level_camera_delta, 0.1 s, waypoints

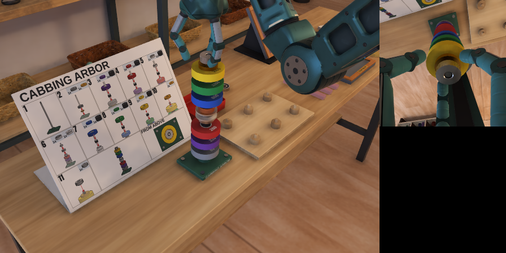R 31 373 744, 0 100 0, 100 0 -1, 55, tips 0 -36 152, 31 18 153, -31 18 152. Base. Camera 694, 0 61 79, 100 0 0

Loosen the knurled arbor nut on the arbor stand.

R494500503500509501501t500500500i501500500m500500500 B499500500
